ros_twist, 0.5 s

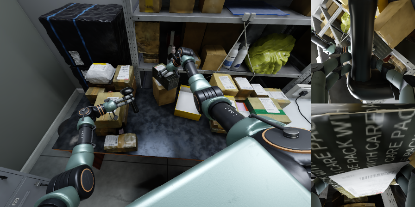R 741 -412 1013, 49 17 -85, -11 98 13, 84, tips 0 -52 145, 12 48 147, -12 50 146. L 620 -110 1037, 17 -98 -6, 74 17 -65, 41, tips 0 30 146, 12 -28 147, -12 -28 147. Camera 125 -35 1570, 57 -28 -78, -44 -90 0

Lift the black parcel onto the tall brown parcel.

right_twist: {linear: {x: 0.000, y: 0.000, z: -0.004}, angular: {x: 0.00, y: 0.00, z: 0.00}}
right_gripper: {position: 0.088}
right_thumb: {thumb_x: 0.000, thumb_y: -0.039, thumb_z: 0.002}
right_index: {index_x: 0.000, index_y: 0.033, index_z: 0.001}
right_middle: {middle_x: 0.000, middle_y: 0.034, middle_z: 0.000}
left_twist: {linear: {x: 0.000, y: 0.001, z: 0.000}, angular: {x: 0.00, y: 0.00, z: 0.00}}
left_gripper: {position: 0.025}
left_thumb: {thumb_x: 0.000, thumb_y: 0.000, thumb_z: 0.000}
left_index: {index_x: 0.000, index_y: 0.000, index_z: 0.000}
left_middle: {middle_x: 0.000, middle_y: 0.000, middle_z: 0.000}
